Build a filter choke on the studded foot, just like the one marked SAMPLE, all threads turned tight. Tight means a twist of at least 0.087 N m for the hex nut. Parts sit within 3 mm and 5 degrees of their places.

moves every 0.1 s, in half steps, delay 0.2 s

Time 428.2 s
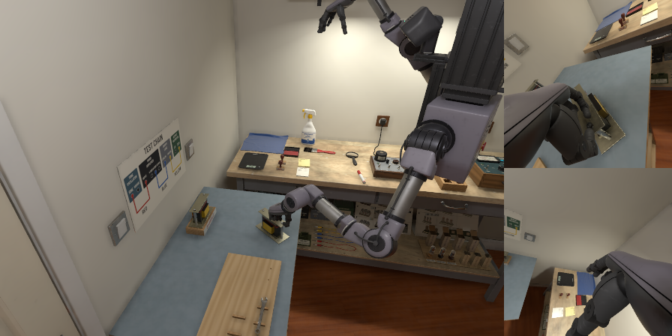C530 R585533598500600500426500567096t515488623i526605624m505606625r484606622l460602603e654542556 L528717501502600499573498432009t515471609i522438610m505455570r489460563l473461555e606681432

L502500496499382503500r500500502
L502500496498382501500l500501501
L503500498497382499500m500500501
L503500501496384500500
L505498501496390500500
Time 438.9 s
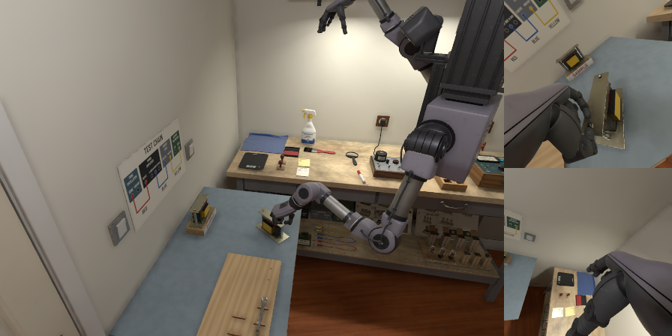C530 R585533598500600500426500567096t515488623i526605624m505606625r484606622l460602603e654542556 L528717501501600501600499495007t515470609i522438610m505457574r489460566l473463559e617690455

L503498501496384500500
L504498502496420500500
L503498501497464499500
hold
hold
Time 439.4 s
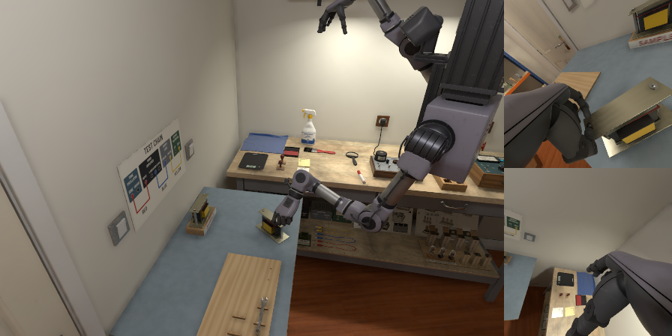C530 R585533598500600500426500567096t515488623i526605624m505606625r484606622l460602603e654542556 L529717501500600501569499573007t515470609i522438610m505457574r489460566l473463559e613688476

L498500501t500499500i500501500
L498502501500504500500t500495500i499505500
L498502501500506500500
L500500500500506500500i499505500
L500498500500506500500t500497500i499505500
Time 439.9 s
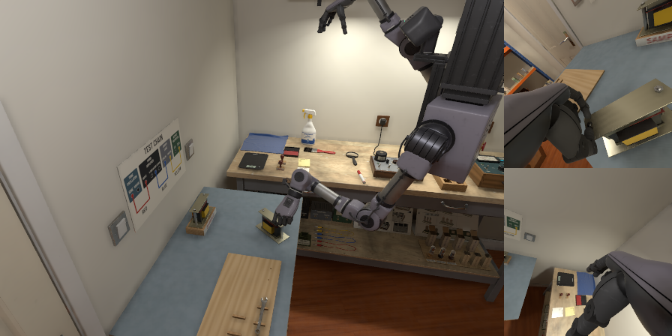C530 R585533598500600500426500567096t515488623i526605624m505606625r484606622l460602603e654542556 L529717501501600500569499572003t515467609i522441610m505457574r489460566l473463559e613688476

L500500500500510500500i499505500
L499500498500522500500t500500499i499506500
L499502498500536500500t501498498i500503498
L499504498500568500500t502496497i500504496m500500498r500500498l500500498
L498502501500598500500t502494497m500500497r500500497
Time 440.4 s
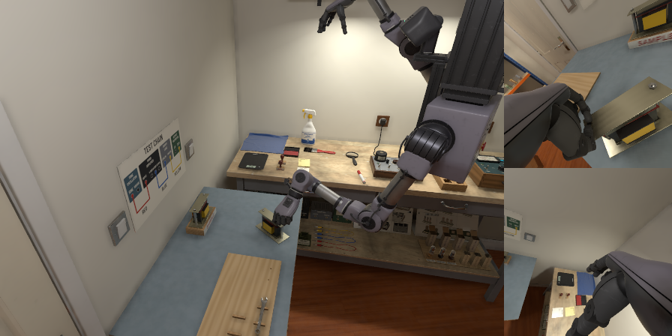C530 R585533598500600500426500567096t515488623i526605624m505606625r484606622l460602603e654542556 L529717501501600500578499563000t515466609i521446611m505457574r489460566l473463559e615689472

L498500501500614500500t501492497i499506496m500500497l500500497
L497500502501616502500t501491497i499507496m500500497r500500497
L497500502503614501500i499508496m500500497r500500497l500500498
L497500502502616499500t502490496m500500497l500500498
L499500503502620499500i499509496m500500497r500499497l500500498
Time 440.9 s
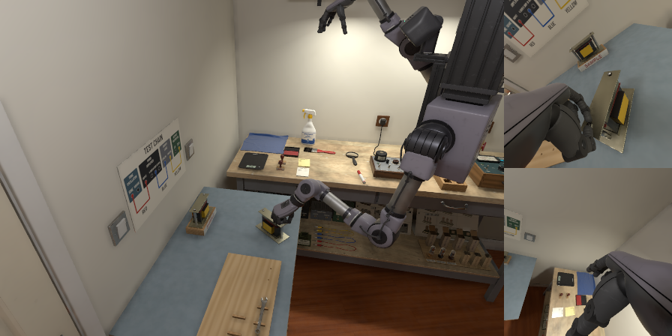C530 R585533598500600500426500567096t515488623i526605624m505606625r484606622l460602603e654542556 L528717501500600499598499479000t515465608i521446609m505457570r489460562l473463556e614688445

L499502503502618499500
L499502503502616499500t503488494i499510494m500500497r500499498l500499498
L499502503502614499500
L499502503502616499500t503487494i499510493m500499497r500499498l500499498
L499502503502618499500
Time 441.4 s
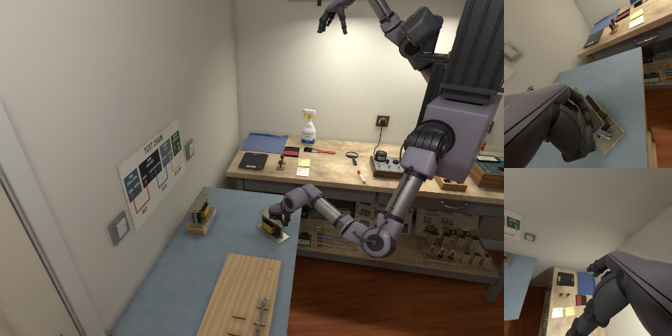C530 R585533598500600500426500567096t515488623i526605624m505606625r484606622l460602603e654542556 L528717502500600498530498405000t514466609i521447610m505457566r488459559l473462554e594673428

L499500503502620499500
L499500503501608497500m500499499r500499499l500499499
L500500504501572497500
hold
L499500503499506498500
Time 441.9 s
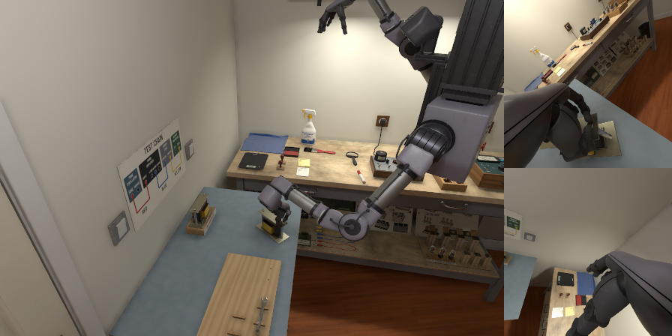C530 R585533598500600500426500567096t515488623i526605624m505606625r484606622l460602603e654542556 L529717502499600500434500425000t516465609i521446610m505455563r488457557l472461551e581671449

hold
hold
L500500500
hold
hold
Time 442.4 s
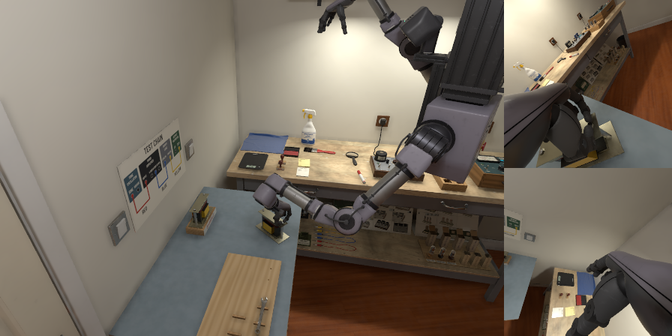C530 R585533597500600500426500567096t515488623i526605624m505606625r484606622l460602603e654542556 L529717502500600500432500426000t516465609i521446610m505455563r488457556l472461551e581671450

hold
L499500503500494500500t501489495i499510494r500500499l500499499
L499500503500486500500t501495498i500504498l500499500
L498500501500474500500t500501500i500499500r500500501l500501500
L497502502500458500500r500500501l500501501
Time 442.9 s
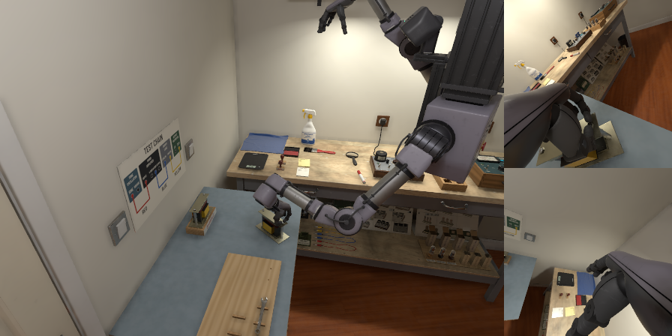C530 R585533597500600500426500567096t515488623i526605624m505606625r484606622l460602603e654542556 L529717502500600500436500423000t515465609i521446610m505455563r488457556l472460551e581671449

L497502499500428500500
L498502497500402500500t500502500i500498500
L500500496501388502500t500503500i500497500
L499500498501384502500t500506500i501492500m500501503r500501502l500501502
L499500498501384502500t500504500m500501506r500501505l500501504
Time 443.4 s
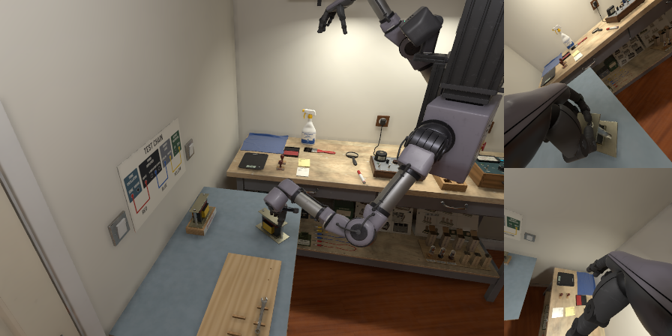C530 R585533598500600500426500567096t515488623i526605624m505606625r484606622l460602603e654542556 L528718502500600498499498400003t515467609i522444610m505455563r488457557l472461552e590672431

L501500497501382502500t500501500m500502507r500502506l500501505
L501500497502384503500i500499500m500501507r500502506l500501505
L501500497499382503500m500500505r500501504
L501500497499382503500r500500503l500500502
L502500496498382501500t500499500l500500501
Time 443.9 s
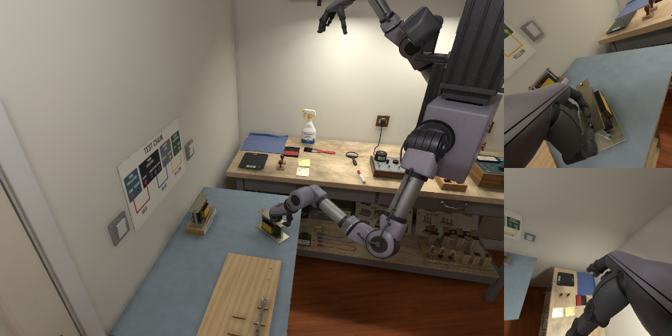C530 R585533598500600500426500567096t515488623i526605624m505606625r484606622l460602603e654542556 L528717501501600500591499458008t515470609i522438610m505457573r489460565l473462558e610684437

L504502495497384499500m500500501r500500501l500500501
L504500500497380499500
L504498500496384500500
L505498501496390500500
L503498501496430500500
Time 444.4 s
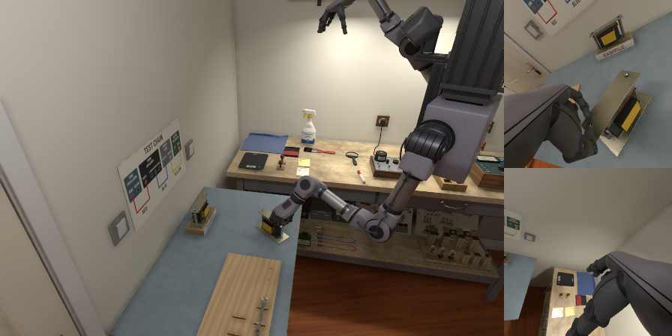C530 R585533598500600500426500567096t515488623i526605624m505606625r484606622l460602603e654542556 L529718500501600502587498550007t515469609i522438610m505457574r489460566l473462559e616690468

hold
hold
hold
L501502502t500499500i500502500
L501502502500504500500t500495500i499505500
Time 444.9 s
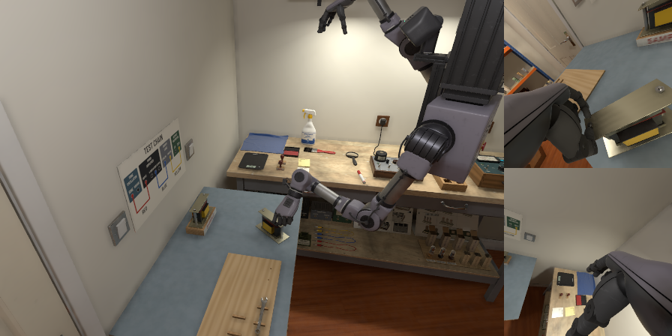C530 R585533598500600500426500567096t515488623i526605624m505606625r484606622l460602603e654542556 L529717500500600500568500574007t515469609i522438610m505457574r489460566l473462559e613688476

L501502502500506500500
L500500500500506500500i499505500
L500500500500506500500t500497500i499505500
L500500500500510500500i499505500
L500500500500520500500t500501499i500501499
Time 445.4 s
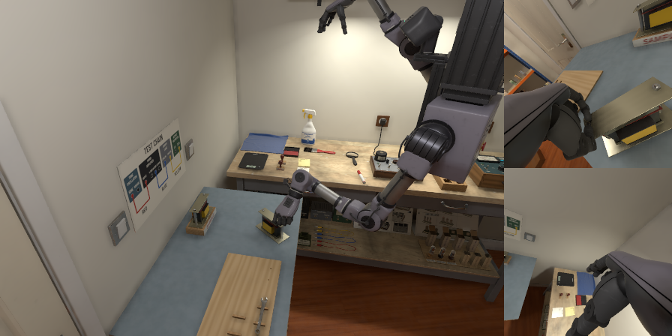C530 R585533598500600500426500567096t515488623i526605624m505606625r484606622l460602603e654542556 L529718501500600500571500571000t515465609i522444610m505457574r489460566l473462559e614689476

L499502498500536500500t501497497i500504497m500500499r500500499l500500499
L499504498500568500500m500500497r500500498l500500498
L497502499500598500500t501495498i500505497r500500497
L497500502500614500500t501494498i500506497m500500497r500500497l500500498
L497500502500618500500m500500497r500500497l500500498
